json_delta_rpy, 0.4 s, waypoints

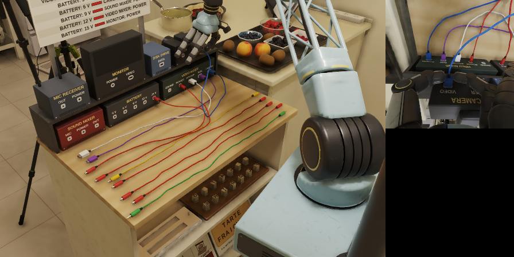R 763 -513 173, 17 1 -99, 12 99 3, 15, tips 0 -21 158, 30 124 157, 0 18 160, -30 123 159. Camera -55 687 832, 48 -66 -59, -81 -59 0

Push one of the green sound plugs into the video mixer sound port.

{"arm": {"position": {"x": -25.7, "y": 3.3, "z": 18.6}, "grip": 0.09, "thumb": {"thumb_x": 0.0, "thumb_y": 1.4, "thumb_z": 0.1}, "index": {"index_x": 0.0, "index_y": -0.2, "index_z": 0.4}, "middle": {"middle_x": 0.0, "middle_y": 0.7, "middle_z": 0.2}, "ring": {"ring_x": 0.0, "ring_y": 2.2, "ring_z": -1.8}}}
